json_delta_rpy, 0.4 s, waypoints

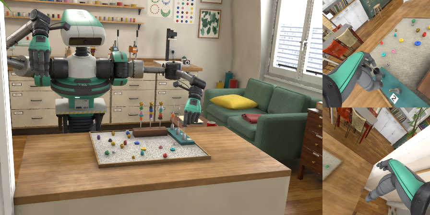R 575 -176 357, 0 0 -100, 100 0 0, 96, tips 15 -12 123, 21 106 124, 4 106 125, -13 107 122, -28 104 102. L 543 432 96, -7 -16 -99, -92 40 0, 16, tips 18 -25 107, 18 -68 108, 6 -44 69, -10 -41 61, -21 -40 55. Base. Camera 1923 -144 563, -92 30 -25, 30 95 5

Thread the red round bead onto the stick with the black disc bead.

{"right": {"rotation": {"roll": 0.0, "pitch": 0.1, "yaw": 0.0}}, "left": {"position": {"x": 10.1, "y": -8.8, "z": 78.9}, "rotation": {"roll": 0.0, "pitch": 0.0, "yaw": 6.6}, "thumb": {"thumb_x": -0.9, "thumb_y": -0.5, "thumb_z": 0.0}, "index": {"index_x": -1.0, "index_y": -0.9, "index_z": -1.0}, "middle": {"middle_x": 0.0, "middle_y": 0.7, "middle_z": 5.5}, "ring": {"ring_x": 0.1, "ring_y": 1.2, "ring_z": 4.9}, "little": {"little_x": -0.1, "little_y": 1.5, "little_z": 4.3}}}
